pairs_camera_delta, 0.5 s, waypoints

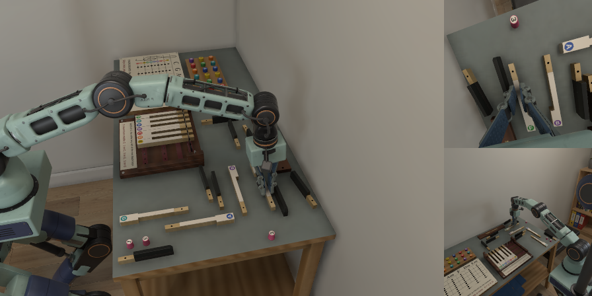R 130 114 1088, 10 74 67, -97 21 -9, 11. Base. Camera 839, -1 -75 -66

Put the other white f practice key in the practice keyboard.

position x=-45 y=-74 z=-22 rotation rx=-1.4 ry=-10.7 rz=-8.8 grip=-11 | base forward=+0 left=+0 turn_left=+0.0
